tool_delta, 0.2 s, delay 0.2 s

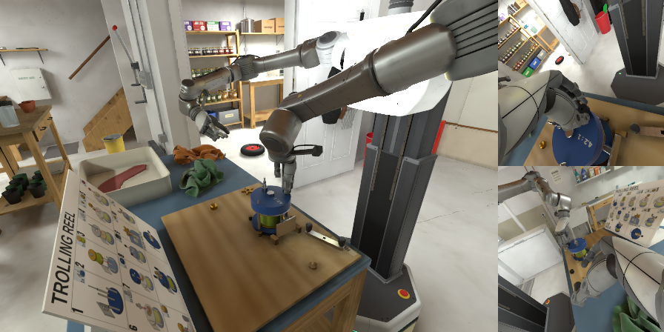R -96 286 901, 82 57 -5, -6 0 -100, 21, tips 15 24 122, 17 77 124, 7 47 80, -11 43 71. L 98 367 615, 0 100 0, -19 0 -98, 18, tips 16 -34 134, 26 -67 135, 7 -68 135, -11 -43 68. Base. Camera 498, -2 43 90, 100 4 0

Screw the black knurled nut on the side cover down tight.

R499500500t500500500i500500500m500500500r500501500 L499499500500500585485t501490497i499507498m499505498r500499495 B500500500
